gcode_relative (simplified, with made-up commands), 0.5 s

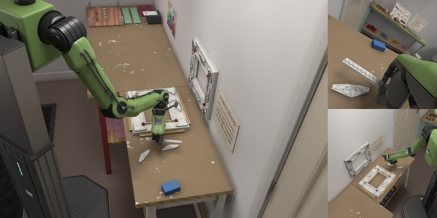R 305 -454 60, -4 -1 -100, -87 -49 4, 3, tips 18 34 106, 18 59 108, 7 45 63, -10 43 55. Base. Camera -612 -1021 1171, 66 40 -64, 54 -84 3

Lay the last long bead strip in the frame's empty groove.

G91 G1 X0.4 Y1.5 Z0.9 A0.0 B0.0 C0.0 S0.0
M100 (base) 31.3 4.0 13.2
